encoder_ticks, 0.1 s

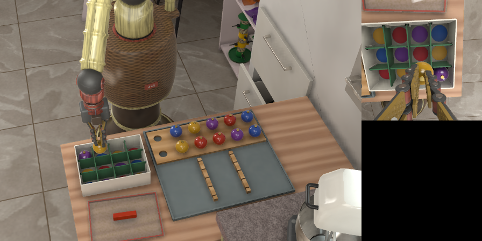R joints 35 22 27 87 1 44 -24, 523 -336 162, -1 1 -100, -20 -98 -1, 10. Torso joints 200. Base. Camera 1717 -641 1557, -61 32 -73, 43 90 3
2442,2301,2353,3044,2056,2548,1776,10,200,0,0,2048

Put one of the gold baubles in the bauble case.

2473,2349,2339,2990,2050,2562,1750,7,200,0,0,2048
